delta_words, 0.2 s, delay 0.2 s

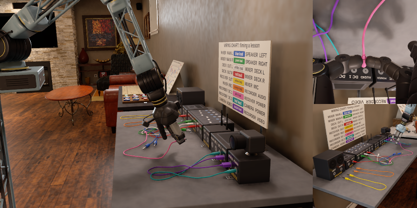R 77 381 1118, 38 91 19, -32 -7 95, 4, tips 0 -16 158, 30 94 176, 0 11 161, -30 94 176. Camera 469, -1 20 98, 100 3 0

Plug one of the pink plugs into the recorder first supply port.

R right 60 down 35 away 5 tipnear 1 cw 8 tipright 1 close 4t500519487i500501500m500471478r500501500
